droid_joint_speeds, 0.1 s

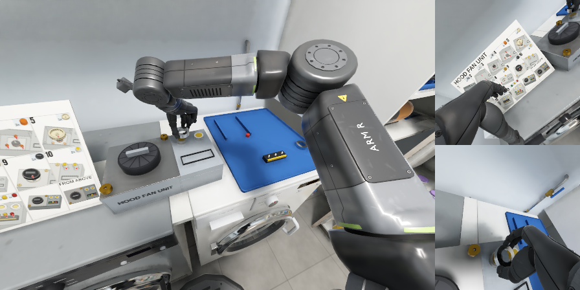R joints 124 15 -106 87 80 -93 106, 564 -63 139, 0 0 -100, 80 -60 0, 43, tips 15 17 125, 24 74 125, 6 75 126, -10 43 56, -22 42 51. L joints 125 100 -75 124 97 -92 20, 332 422 204, 0 0 -100, -100 9 0, 96, tips 15 12 123, 21 -106 124, 4 -106 125, -13 -107 122, -28 -104 102. Torso joints 204. Base. Head -20 35. Camera 142 -27 445, 69 -28 -67, -34 -94 5

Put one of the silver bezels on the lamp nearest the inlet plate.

[-0.07, -0.05, -0.02, -0.02, -0.05, 0.03, 0.05, 0.71, 0.000, 0.000, 0.000, 0.000, 0.000, 0.000, 0.000, 0.000, 0.000, 0.000, 0.000, 0.000, 0.000, 0.000, 0.000, 0.00, 0.00, 0.00, 0.00, 0.00, 0.00, 0.00, 0.00, 0.000, 0.000, 0.000, 0.000, 0.000, 0.000, 0.000, 0.000, 0.000, 0.000, 0.000, 0.000, 0.000, 0.000, 0.000, 0.000, 0.000, 0.000, 0.00, 0.00, 0.00]
